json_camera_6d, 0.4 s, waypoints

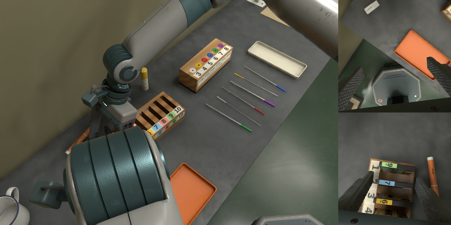R -183 88 747, -30 76 58, -70 -59 41, 84. L -45 202 434, -1 58 82, -7 -82 57, 128. Camera 754, 1 -57 -82
{"right": {"position": [-0.183, 0.088, 0.747], "rotation": [-0.650, 0.279, -0.707, -0.697, -0.591, 0.407], "gripper": 0.084}, "left": {"position": [-0.045, 0.202, 0.434], "rotation": [-0.997, 0.053, -0.051, -0.073, -0.815, 0.574], "gripper": 0.128}}

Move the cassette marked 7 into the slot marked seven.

{"right": {"position": [-0.183, 0.091, 0.751], "rotation": [-0.651, 0.271, -0.709, -0.693, -0.594, 0.409], "gripper": 0.084}, "left": {"position": [-0.045, 0.202, 0.434], "rotation": [-0.997, 0.053, -0.052, -0.073, -0.816, 0.573], "gripper": 0.128}}
